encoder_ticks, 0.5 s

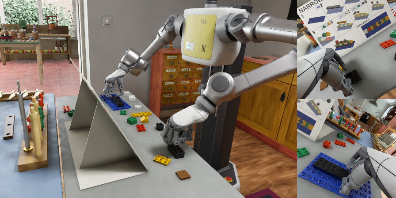R joints 23 37 -48 128 10 -91 73, 537 -155 29, 2 14 -99, 99 -12 0, 14, tips 16 29 122, 18 72 124, 7 47 70, -11 45 63. L joints 35 87 -69 118 39 -26 61, 551 380 39, -3 -15 -99, -98 20 0, 15, tips 16 -28 122, 18 -73 124, 7 -47 80, -11 -44 71. Torso joints 669. Base. Camera 985 863 414, -52 -79 -33, -85 53 5
2310,2468,1498,3507,2159,1015,2882,14,16,29,122,18,72,124,7,47,70,-11,45,63,2442,3036,1263,3396,2497,1753,2747,15,16,-28,122,18,-73,124,7,-47,80,-11,-44,71,669,0,0,2048

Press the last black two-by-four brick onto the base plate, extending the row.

2320,2469,1507,3524,2172,993,2882,16,16,28,122,17,73,124,7,47,79,-11,44,70,2441,3036,1264,3397,2495,1752,2749,15,16,-28,122,18,-73,123,7,-47,80,-11,-44,71,670,0,0,2048
